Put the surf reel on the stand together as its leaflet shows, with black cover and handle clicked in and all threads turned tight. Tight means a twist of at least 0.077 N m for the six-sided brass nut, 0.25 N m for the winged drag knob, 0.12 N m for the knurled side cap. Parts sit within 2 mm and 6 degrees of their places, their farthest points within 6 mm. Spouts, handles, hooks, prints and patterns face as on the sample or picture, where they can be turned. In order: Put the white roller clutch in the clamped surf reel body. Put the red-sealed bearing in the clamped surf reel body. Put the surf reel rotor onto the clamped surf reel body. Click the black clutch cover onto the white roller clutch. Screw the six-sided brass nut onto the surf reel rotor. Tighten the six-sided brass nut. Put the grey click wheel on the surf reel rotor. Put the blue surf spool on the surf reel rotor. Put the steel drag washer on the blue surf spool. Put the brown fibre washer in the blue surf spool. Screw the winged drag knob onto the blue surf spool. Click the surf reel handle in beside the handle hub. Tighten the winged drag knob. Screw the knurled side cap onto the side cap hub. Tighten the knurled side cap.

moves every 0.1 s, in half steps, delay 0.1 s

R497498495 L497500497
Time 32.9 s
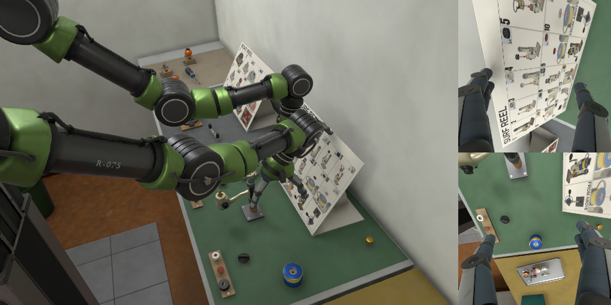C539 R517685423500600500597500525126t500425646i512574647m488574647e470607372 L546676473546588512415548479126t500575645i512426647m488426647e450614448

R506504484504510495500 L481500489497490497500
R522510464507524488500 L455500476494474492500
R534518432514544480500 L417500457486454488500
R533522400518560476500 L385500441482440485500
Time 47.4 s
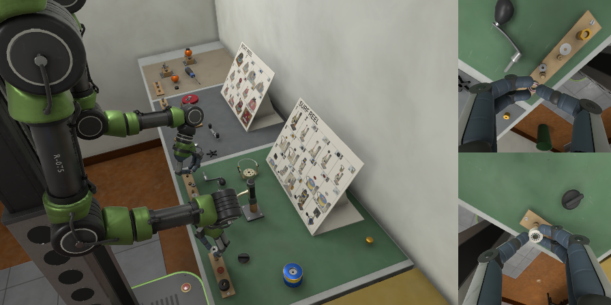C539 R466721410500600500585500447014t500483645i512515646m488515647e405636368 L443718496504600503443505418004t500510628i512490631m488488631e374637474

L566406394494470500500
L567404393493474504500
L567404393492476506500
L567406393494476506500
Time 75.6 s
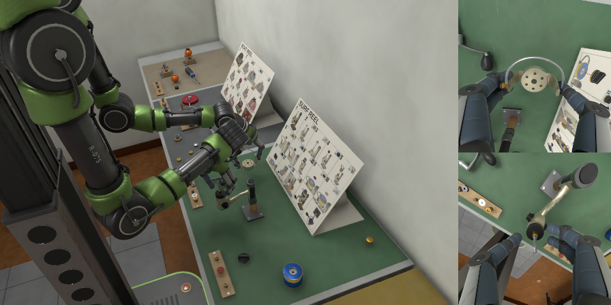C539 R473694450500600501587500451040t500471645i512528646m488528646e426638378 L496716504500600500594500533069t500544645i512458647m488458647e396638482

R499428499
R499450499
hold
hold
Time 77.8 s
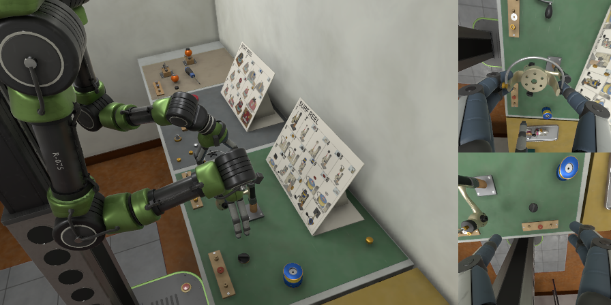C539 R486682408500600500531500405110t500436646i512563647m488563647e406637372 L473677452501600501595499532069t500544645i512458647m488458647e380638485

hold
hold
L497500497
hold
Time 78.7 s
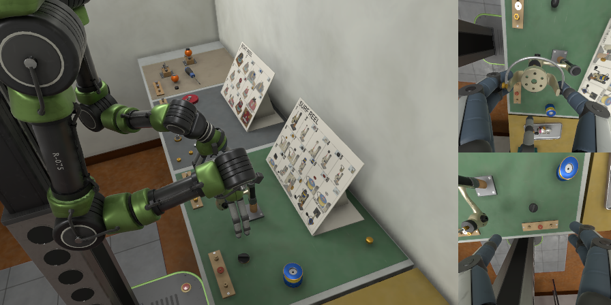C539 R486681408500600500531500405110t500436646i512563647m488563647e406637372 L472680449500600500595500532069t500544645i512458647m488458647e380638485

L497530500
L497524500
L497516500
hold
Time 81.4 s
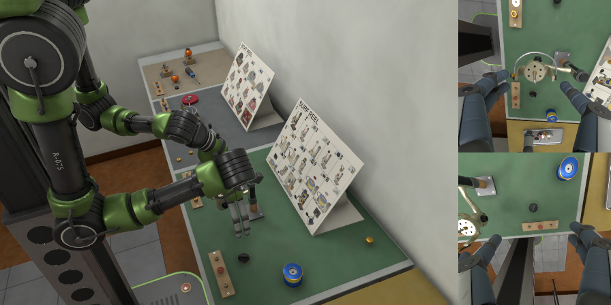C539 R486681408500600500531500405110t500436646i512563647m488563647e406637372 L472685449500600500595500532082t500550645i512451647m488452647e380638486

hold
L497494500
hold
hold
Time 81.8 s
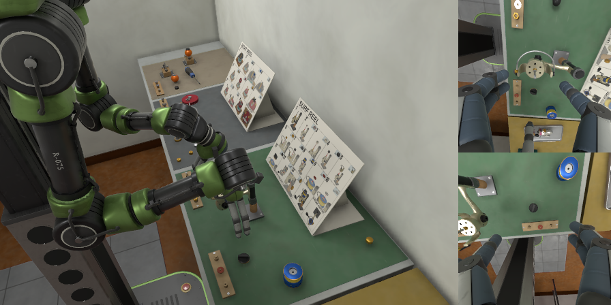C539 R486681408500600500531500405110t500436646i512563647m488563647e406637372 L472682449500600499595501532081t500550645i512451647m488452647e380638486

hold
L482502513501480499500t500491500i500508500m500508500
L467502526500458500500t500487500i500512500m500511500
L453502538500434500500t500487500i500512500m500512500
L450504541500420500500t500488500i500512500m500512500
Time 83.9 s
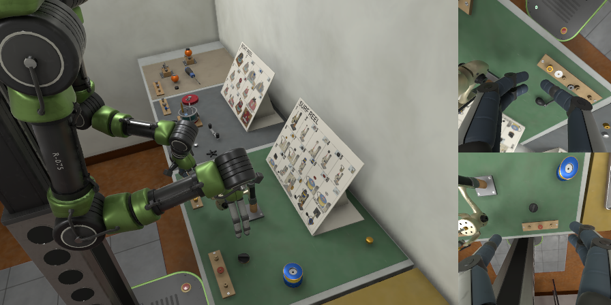C539 R486681408500600500531500405110t500436646i512563647m488563647e406637372 L448712470520598494419520555020t500519646i512482647m488482647e369636486

L480558515490402513500
L483556514492402517500
L487540510495406517500
L494520506495406514500
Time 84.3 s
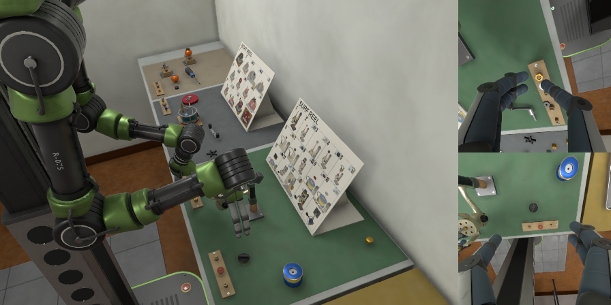C539 R486681408500600500531500405110t500436646i512563647m488563647e406637372 L446720472514599498401515508020t500519646i512482647m488482647e371637483

L497506500496410516500
L500500500495412517500
L500500500495414517500
L499500499496416513500
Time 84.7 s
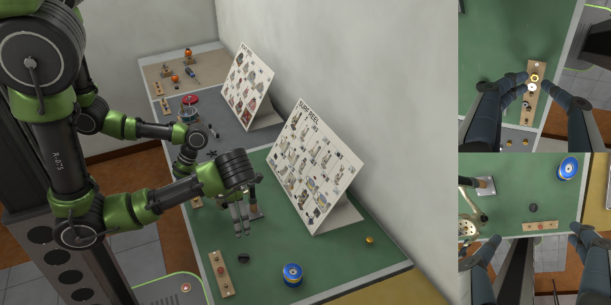C539 R486681408500600500531500405110t500436646i512563647m488563647e406637372 L445721472504600501413504451020t500519646i512482647m488482647e375638481

L499500499499424507500
L497500500499438504500
L497500500499460501500
hold
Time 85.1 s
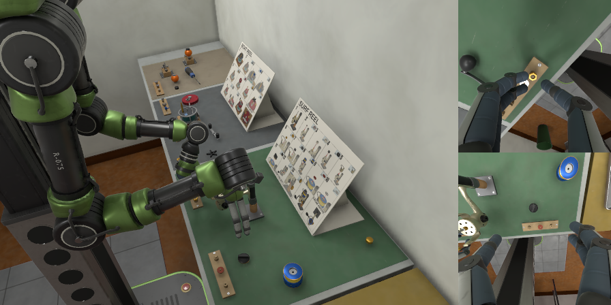C539 R486681408500600500531500405110t500436646i512563647m488563647e406637372 L445721472499600500438500421020t500519646i512482647m488482647e374637479

hold
hold
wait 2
L497510500501502499500
L497520500501506499500
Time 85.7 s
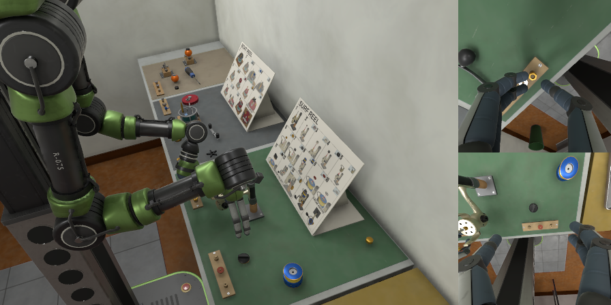C539 R486681408500600500531500405110t500436646i512563647m488563647e406637372 L445721472500600500440500420020t500519646i512482647m488482647e373637479

L499532501501508499500
L499538501500510500500
L499532501
L497524500
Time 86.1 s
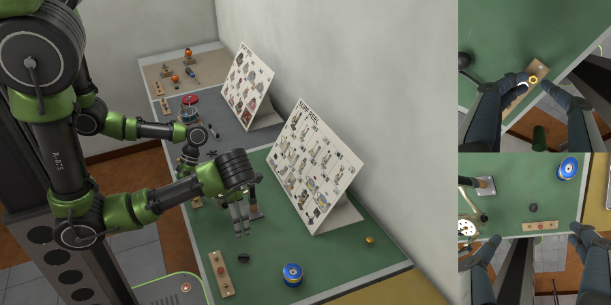C539 R486681408500600500531500405110t500436646i512563647m488563647e406637372 L445727473500600500437500423020t500519646i512482647m488482647e376638480

hold
hold
hold
hold
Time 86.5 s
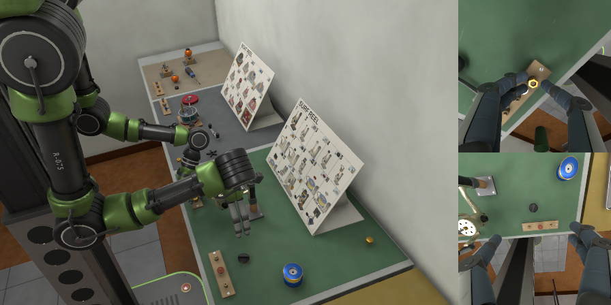C539 R486681408500600500531500405110t500436646i512563647m488563647e406637372 L445729473500600500436500423020t500519646i512482647m488482647e377638480

L499502499t500495500i500506500m500506500
hold
L499504499t500494500i500506500m500506500
Lt500494500i500506500m500506500
Lt500495500i500506500m500501500
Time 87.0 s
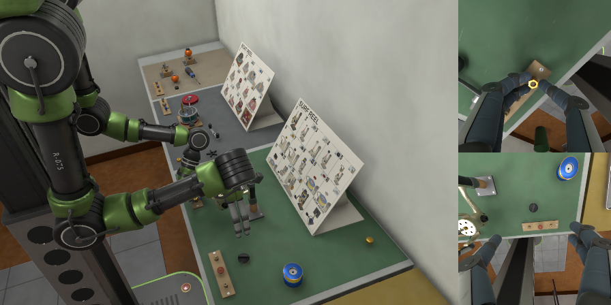C539 R486681408500600500531500405110t500436646i512563647m488563647e406637372 L445729473500600500436500423010t500514646i512487647m488487647e377638480

Lt500500499i500506499
Lt500497499i500502499m500504499
Lt500494498i500504498m500507498
Lt500492497i500504498m500508497
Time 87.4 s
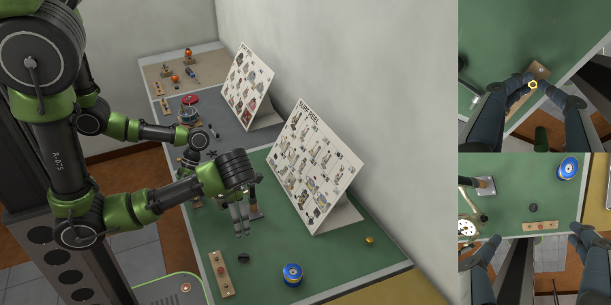C539 R486681408500600500531500405110t500436646i512563647m488563647e406637372 L445729473500600500436500423006t500513646i512491647m488488647e377638480

hold
Li500505498
hold
hold
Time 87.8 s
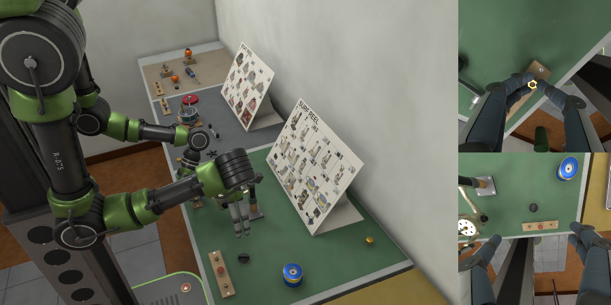C539 R486681408500600500531500405110t500436646i512563647m488563647e406637372 L445729473500600500436500423004t500511645i512491647m488489647e377638480

L497490500
L497480500
L497468500
L497462500
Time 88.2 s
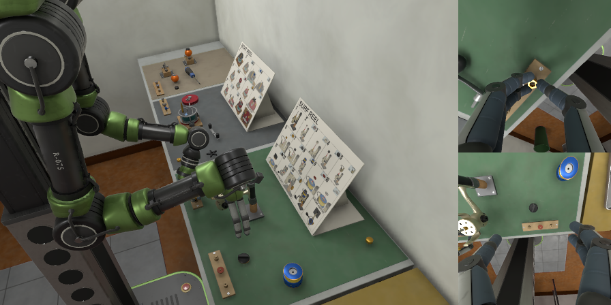C539 R486681408500600500531500405110t500436646i512563647m488563647e406637372 L445726473500600500436500423004t500511645i512491647m488489647e376638480

L497466500
L499476499
hold
L499496499
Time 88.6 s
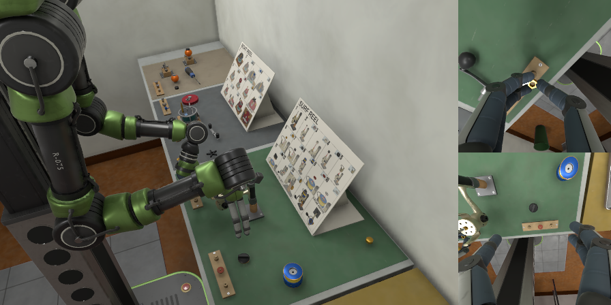C539 R486681408500600500531500405110t500436646i512563647m488563647e406637372 L445722473500600500436500423004t500511645i512491647m488489647e374637479

hold
hold
L497464500499488499500
L499426499499474499500
L500380497499460499500
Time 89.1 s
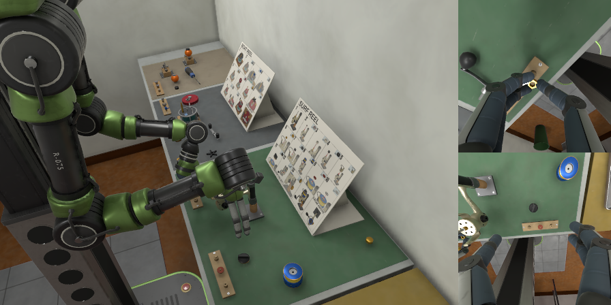C539 R486681408500600500531500405110t500436646i512563647m488563647e406637372 L445719473500600500438500421004t500511645i512491647m488489647e372637479

L503358494500452500500
L510342487500448500500t500493497i500506497m500508497
L521346476500446500500t500492497i500507497
L551378450500446500500m500509497
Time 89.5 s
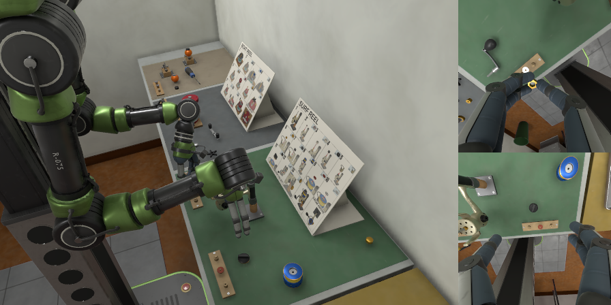C539 R486681408500600500531500405110t500436646i512563647m488563647e406637372 L447695472501600500462501408003t500511645i512491647m488489647e366636478

L581420425500446500500
L604464403499446501500
L608494399497446500500
L594508410497452500500
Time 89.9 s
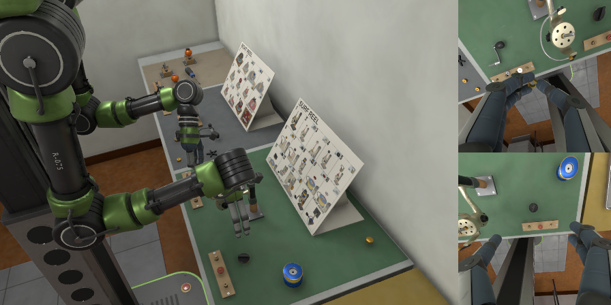C539 R486681408500600500531500405110t500436646i512563647m488563647e406637372 L460682460500600501492501400003t500511645i512491647m488489647e376638482

L574510429497462497500
L544506457497476497500
hold
Li500505498m500507497
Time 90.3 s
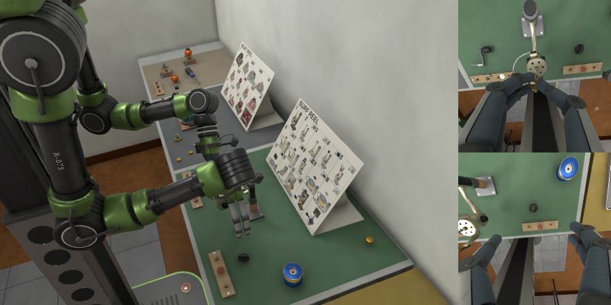C539 R486682408500600500531500405110t500436646i512563647m488563647e406637372 L472683448500600500513500401003t500511645i512491647m488489647e384638481

Lt500494498
hold
hold
Li500504498m500506497
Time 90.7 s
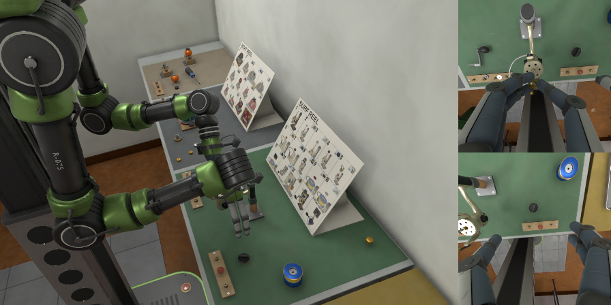C539 R486681408500600500531500405110t500436646i512563647m488563647e406637372 L472683448501600499514499401004t500511646i512491647m488489647e384638481

L499502499
L499510499501498501500
L499520499
L499524499
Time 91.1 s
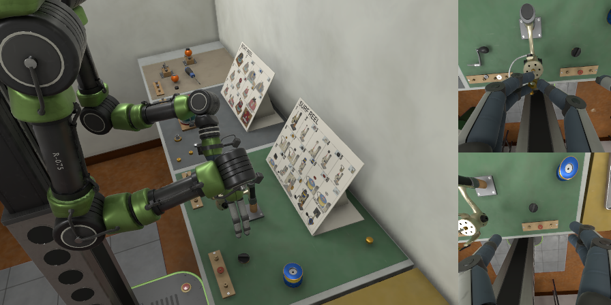C539 R486681408500600500531500405110t500436646i512563647m488563647e406637372 L472684448500600500514500401004t500511646i512491646m488489647e384638481

L499522499
L497516500
hold
hold
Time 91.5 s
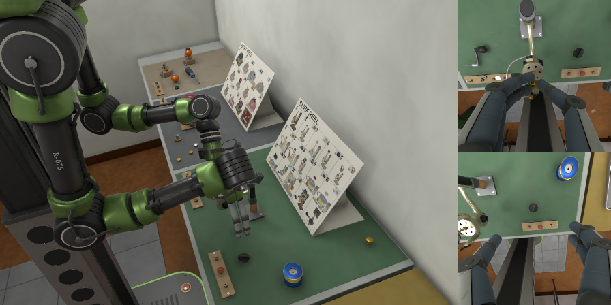C539 R486681408500600500531500405110t500436646i512563647m488563647e406637372 L473687448500600500515500401004t500511646i512491646m488489647e384638481

hold
L499518499
L499534499
L497546500
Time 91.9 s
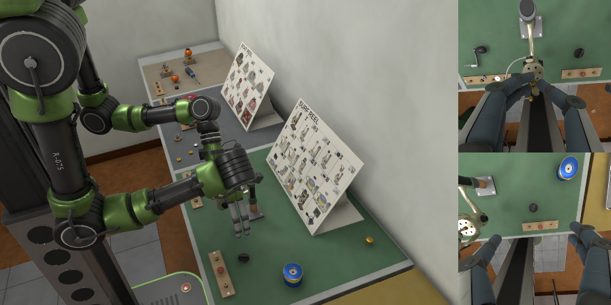C539 R486681408500600500531500405110t500436646i512563647m488563647e406637372 L473690448500600500515500401004t500511646i512491646m488489647e384638481

L497544500
L497530500
hold
hold
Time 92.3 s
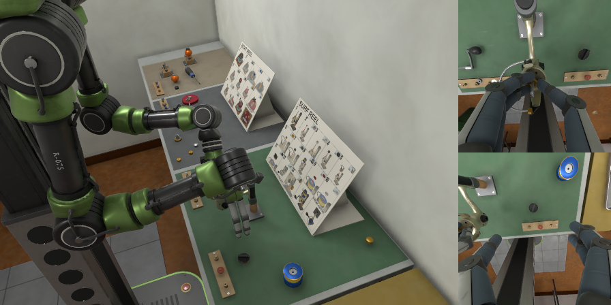C539 R486681408500600500531500405110t500436646i512563647m488563647e406637372 L473695448500600500515500401004t500511646i512491646m488489647e384638481

hold
Lt500495498i500503499m500505499
Lt500498500i500501500m500502500
L497498500t500501500i500499500m500499500
L497494500t500502500i500498500m500498499
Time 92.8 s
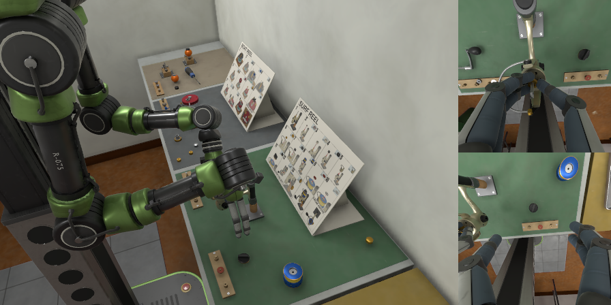C539 R486681408500600500531500405110t500436646i512563647m488563647e406637372 L473695448500600500515500401005t500512646i512491647m488488647e384638481

L497476500t500503499i500497499m500497499
L499454499t500504500i500495500m500496500
L499434499t500504500i500493500m500495500
L499428499i500495500m500498500
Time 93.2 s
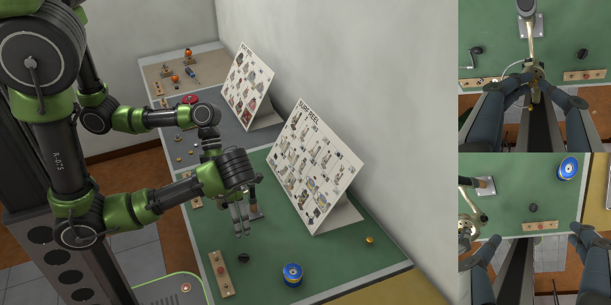C539 R486681408500600500531500405110t500436646i512563647m488563647e406637372 L473691448500600500515500401012t500515646i512487646m488485647e384638481

L497448500i500498500
L497472500
hold
hold
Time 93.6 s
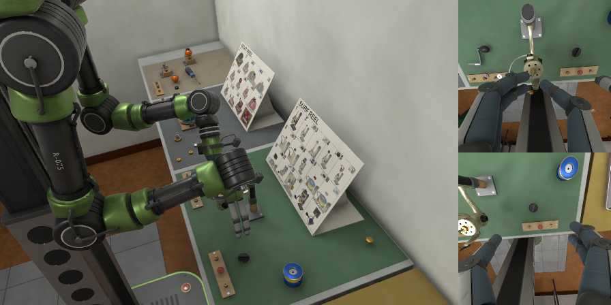C539 R486681408500600500531500405110t500436646i512563647m488563647e406637372 L473682448500600500515500401017t500517646i512484646m488483647e385638481

hold
hold
Lt500508503i500492503m500492503
Lt500527505i500473505m500474505
Lt500543503i500457503m500455502
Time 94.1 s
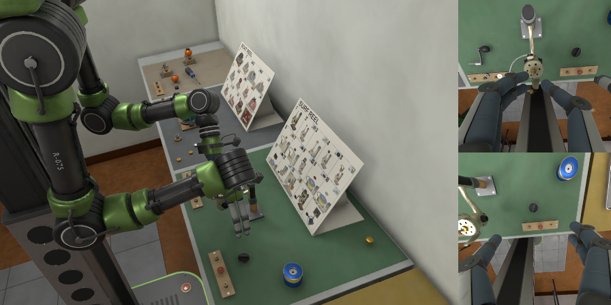C539 R486681408500600500531500405110t500436646i512563647m488563647e406637372 L473682448500600500515500401034t500526649i512475650m488475650e385638481

Lt500545498i500456498m500453497
Lt500534495i500465495m500466495
Lt500519495
Lm500493498
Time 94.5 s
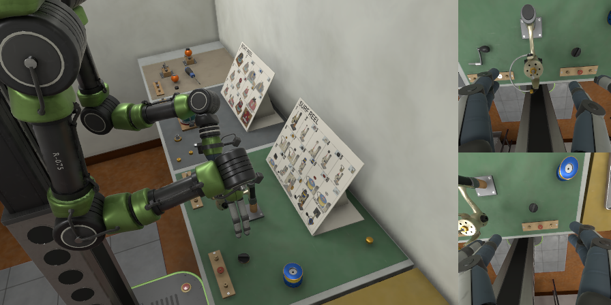C539 R486681408500600500531500405110t500436646i512563647m488563647e406637372 L473682448500600500515500401126t500572647i512429648m488429648e385638481

hold
R496502504 L496500504500502500500t500497500i500503500m500503500
R489514526 L481500526500508500500t500488500i500512500m500511500
R480526556 L461502554500516500500t500488500m500511500
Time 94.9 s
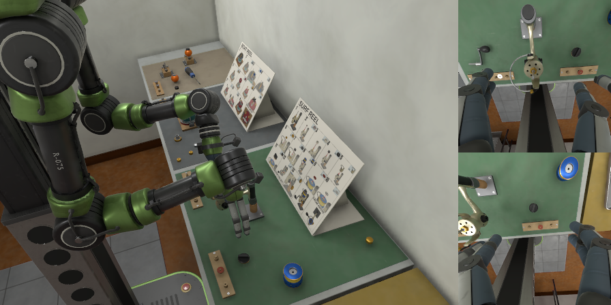C539 R486682408500600500531500405110t500436646i512563647m488563647e406637372 L472682449500600500514500401126t500573646i512428647m488429647e385638481

R469540584 L439512586500524500500t500489499i500510499m500510499
R464544598 L427526605500528500500t500490499i500509499m500510499
R466542593 L423550609503532500500t500489500i500510500m500510500
R473534574 L426570606503532500500t500488500i500511500m500511500
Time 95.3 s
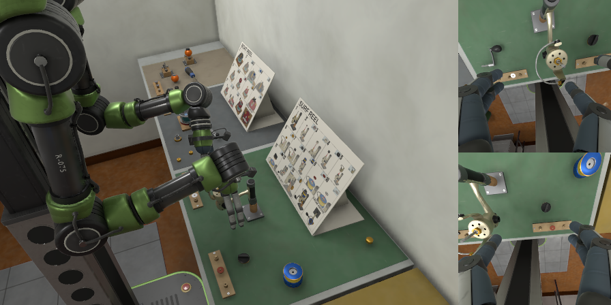C539 R481688422500600499531500405110t500436646i512563647m488563647e407637369 L463685463500600500501500400097t500558645i512443647m488444647e377638481

R484522546 L430590599501534501500t500487498i500512500m500512499
L434600595501534501500t500488494i500511496m500511496
L435606590501534501500t500487488i500511491m500512490
L438608587503534500500t500488486i500513484m500513485
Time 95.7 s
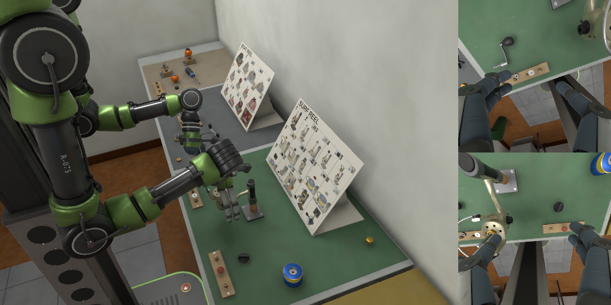C539 R479691430500600500531500405110t500436646i512563647m488563647e409637367 L452699480500600500481500402067t500542642i512457645m488458644e370637476

L444612579501534501500t500489490i500511488m500511488
L453614566501534501500t500489494i500511492m500510493
L468604544501530501500t500490498i500510498m500510498
L484584526503524500500t500494499i500506499m500506499
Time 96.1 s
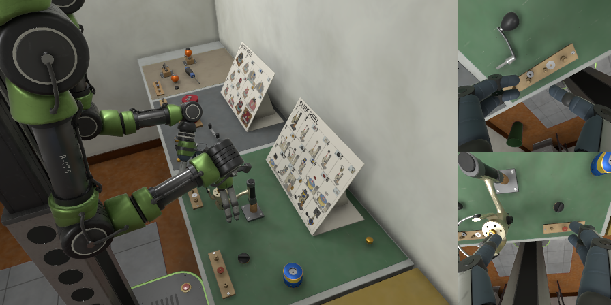C539 R479691430500600500531500405110t500436646i512563647m488563647e409637367 L443718492500600499463499407039t500528630i512472631m488472631e373637473

L492552509t500495500i500505500m500505500
L497526503t500499500i500502500m500502500
Lt500498499i500502499m500502499
L497502500500502500500t500498500i500503500m500503500
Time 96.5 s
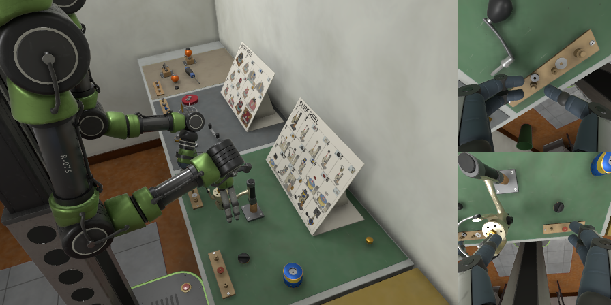C539 R479691430500600500531500405110t500436646i512563647m488563647e409637367 L442727495500600500455500411027t500522629i512478631m488478631e377637475

Li500501500m500501500
Lt500497499i500502499m500502499
Lt500499500i500501500m500501500
R497506500 L499506499i500502500
R497518500500498500500 L499514499t500499500i500501500m500501500
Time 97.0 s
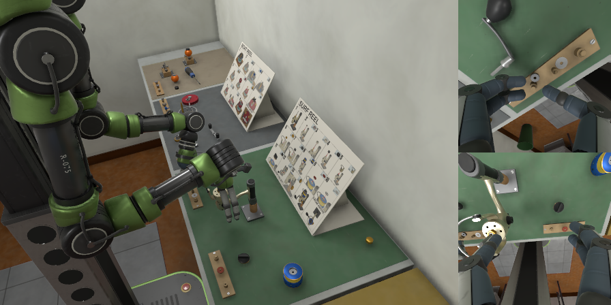C539 R479691430500600500531500405110t500436646i512563647m488563647e409637367 L442727495500600500455500411023t500520629i512480630m488480630e377638475

R497524500 L499526499t500501501m500501501
R499524501 L499536499500498500500
R493516507 L499536499
R483510517 L499528499i500500501
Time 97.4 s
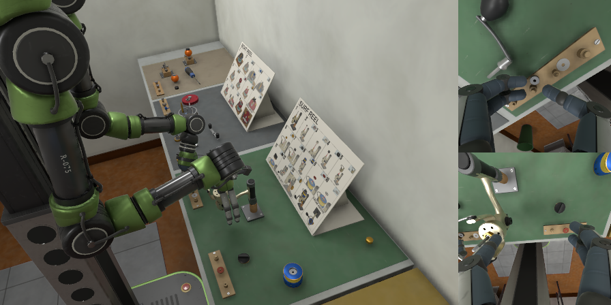C539 R479695430500600500532500405110t500436646i512563647m488563647e410637367 L442731495500600500455500411022t500520630i512481630m488481631e379638476

R476504519 L499516499
R475502517
R476502513t500492498 L497504500
R482502516t500488497
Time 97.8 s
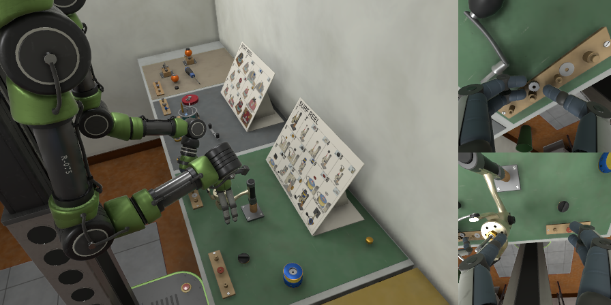C539 R476695432500600500531500405101t500445647i512563647m488563647e409637365 L442734494500600500455500411023t500521630i512481631m488481631e380638476

R488502519t500486497
R495502520t500488497
R505502515t500491498
R513502510t500496499
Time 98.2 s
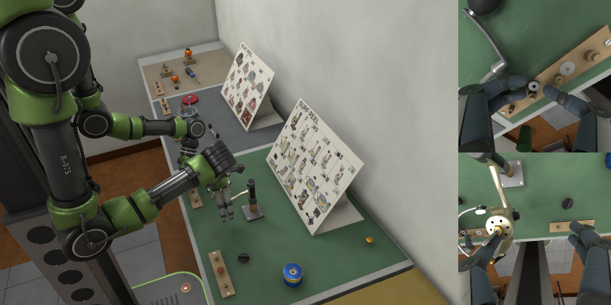C539 R474696435500600500532500405114t500432644i512563647m488563647e410637365 L441734494500600500455500410023t500521630i512481631m488481631e380638476

R520500502t500503501
R521500498t500506502
R521500495
R521500493t500507502
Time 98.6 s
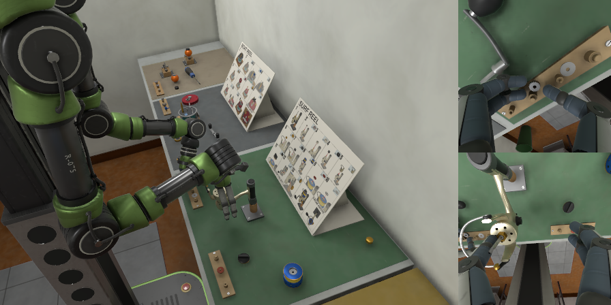C539 R477696436500600500532500405116t500430644i512563647m488563647e412637368 L441734494500600500455500410023t500521630i512481631m488481631e380638476

R517502488t500509502
R514502486t500510502
R507502481t500510502
R501502479499500499500t500509502
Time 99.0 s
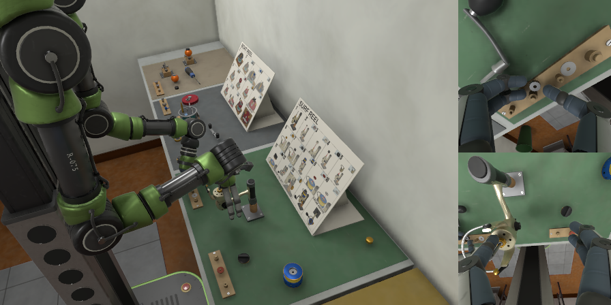C539 R481695435500600501531501405112t500434645i512563647m488563647e413638369 L442734495500600500455500410023t500521630i512481631m488481631e380638476

R490502482
R480502489
R473500496t500500501
R470502499t500497500
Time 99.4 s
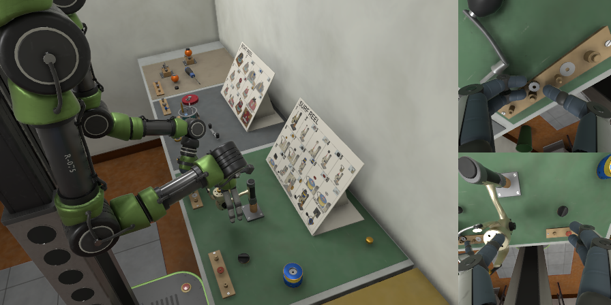C539 R480695432500600500531500405103t500443647i512563647m488563647e411637367 L442734494500600500455500411023t500521630i512481631m488481631e380638476

R473502502t500494499
R476502508t500492498
R479502510t500490498
R482502513t500487497
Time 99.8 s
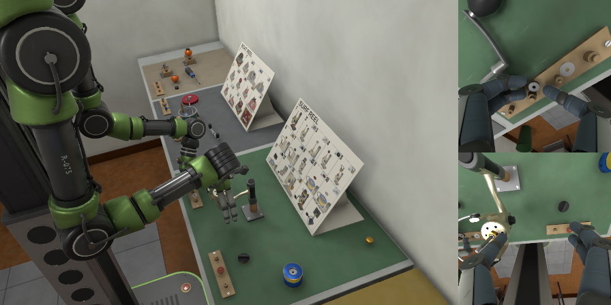C539 R476696432501600500531500405100t500446647i512563647m488563647e409637365 L442734494500600500455500411023t500521630i512481631m488481631e380638476

R488502516t500484497
R495500520t500486497
R505500518t500489497
R514500511t500495498
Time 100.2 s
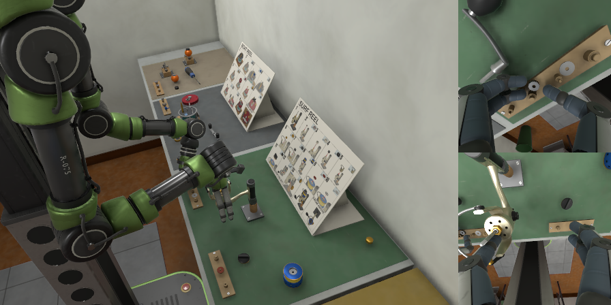C539 R474696435500600500532500405114t500432645i512563647m488563647e410637365 L441734494500600500455500410023t500521630i512481631m488481631e380638476

R520502502t500503501
R521500498t500506502
R520500497t500507502
R520500494t500508502
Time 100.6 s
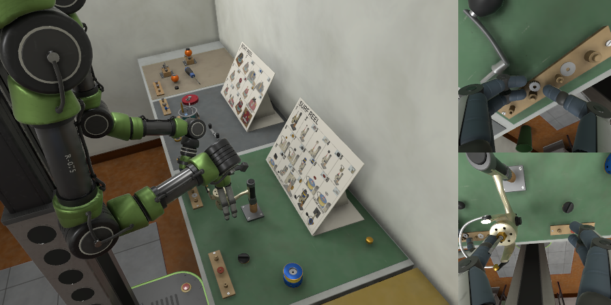C539 R477696436500600500532500405117t500429644i512563647m488563647e412637368 L441734494500600500455500410023t500521630i512481631m488481631e380638476

R517502488t500509502
R512502484t500509502
R507502481t500509502
R500502480t500509502
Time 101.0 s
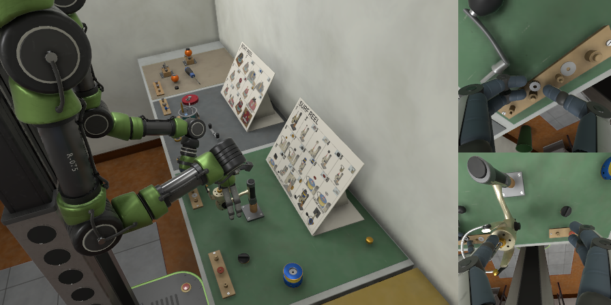C539 R481695435500600500531500405112t500434645i512563647m488563647e413638369 L442734495500600500455500410023t500521630i512481631m488481631e380638476

R491502483
R480502489t500504501
R473502493t500500501
R470502499t500498500
